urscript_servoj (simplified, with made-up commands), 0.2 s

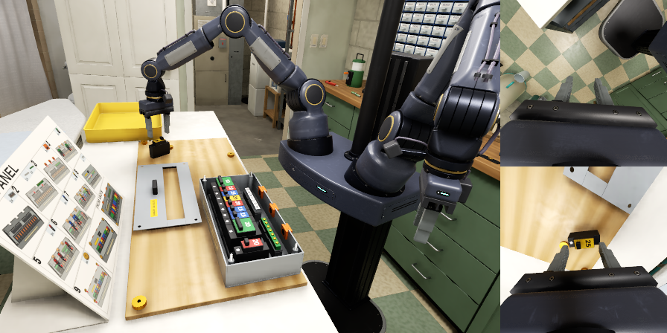R joints 10 42 -27 72 1 59 44, 515 -458 107, 0 0 -100, 96 28 0, 58. L joints 50 -7 15 122 -18 54 99, 263 397 184, 0 0 -100, -82 -57 0, 41. Torso joints 576. Base. Camera 792 628 532, -47 -76 -45, -86 51 6
right: servoj([0.1769, 0.7252, -0.4756, 1.2648, 0.0091, 1.0305, 0.7639])
right: rq_move(120)
left: servoj([0.8729, -0.1151, 0.2567, 2.1346, -0.3184, 0.9368, 1.7317])
left: rq_move(160)
set_torso([0.576])
set_base([0.000, 0.000, 0.0000])

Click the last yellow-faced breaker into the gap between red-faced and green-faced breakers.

right: servoj([0.1725, 0.7239, -0.4763, 1.2689, 0.0084, 1.0290, 0.7679])
set_base([0.000, 0.000, 0.0003])
